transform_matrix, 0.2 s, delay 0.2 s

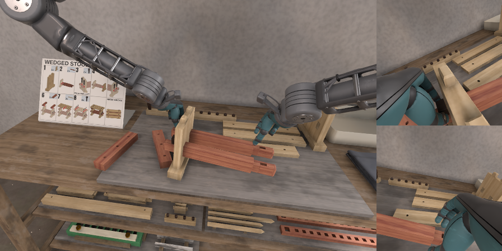R 141 -173 173, -5 33 -94, 99 15 0, 45, tips 15 17 124, 24 77 125, 6 77 125, -10 40 66. L 83 88 137, 9 -27 -96, -94 -33 0, 8, tips 16 -30 124, 16 -60 125, 7 -45 63, -10 -43 56. Base. Camera -452 -293 544, 72 47 -52, 57 -82 4
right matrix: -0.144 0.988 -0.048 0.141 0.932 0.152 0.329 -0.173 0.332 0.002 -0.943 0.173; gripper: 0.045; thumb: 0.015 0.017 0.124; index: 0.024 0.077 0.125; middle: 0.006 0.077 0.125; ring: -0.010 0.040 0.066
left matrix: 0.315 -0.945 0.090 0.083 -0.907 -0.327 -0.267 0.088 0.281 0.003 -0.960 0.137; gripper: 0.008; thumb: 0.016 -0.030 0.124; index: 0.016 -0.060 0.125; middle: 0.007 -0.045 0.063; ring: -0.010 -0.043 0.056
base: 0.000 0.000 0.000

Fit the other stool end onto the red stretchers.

right matrix: -0.144 0.988 -0.048 0.141 0.932 0.152 0.328 -0.173 0.332 0.003 -0.943 0.173; thumb: 0.015 0.016 0.124; middle: 0.006 0.077 0.126
left matrix: 0.349 -0.932 0.102 0.071 -0.895 -0.363 -0.258 0.107 0.278 -0.001 -0.961 0.136; gripper: 0.000; thumb: 0.018 -0.060 0.111; index: 0.021 -0.030 0.112; middle: 0.006 -0.045 0.063
base: 0.008 -0.017 -0.033
